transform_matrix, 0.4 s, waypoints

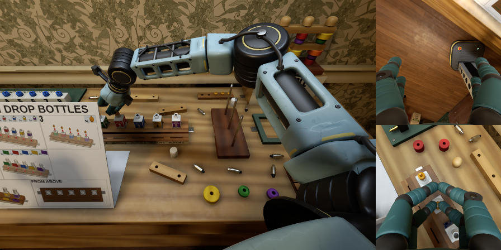R 643 -40 123, 49 28 -82, 50 -87 0, 0, tips 19 -7 130, 19 6 131, -19 7 131, -19 -10 132. L 328 404 242, 0 0 -100, 0 -100 0, 112, tips 19 66 131, 19 -66 131, -19 -66 131, -19 66 131. Base. Head -30 48. Camera 121 -39 519, 58 -34 -74, -51 -86 0
right matrix: 0.712 0.500 0.492 0.643 0.413 -0.866 0.283 -0.040 0.567 0.002 -0.823 0.123; gripper: 0.000; thumb: 0.019 -0.007 0.130; index: 0.019 0.006 0.131; middle: -0.019 0.007 0.131; ring: -0.019 -0.010 0.132
left matrix: 1.000 0.000 -0.002 0.328 0.000 -1.000 -0.002 0.404 -0.002 0.002 -1.000 0.242; gripper: 0.112; thumb: 0.019 0.066 0.131; index: 0.019 -0.066 0.131; middle: -0.019 -0.066 0.131; ring: -0.019 0.066 0.131
base: 0.000 0.000 0.000
head: -0.531 0.830

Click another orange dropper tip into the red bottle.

right matrix: 0.708 0.505 0.493 0.643 0.415 -0.863 0.288 -0.040 0.571 0.001 -0.821 0.119; gripper: 0.001; thumb: 0.019 -0.004 0.130; index: 0.019 0.003 0.129; middle: -0.019 0.002 0.129; ring: -0.019 -0.004 0.130
left matrix: 1.000 0.000 -0.001 0.329 0.000 -1.000 -0.001 0.403 -0.001 0.001 -1.000 0.241
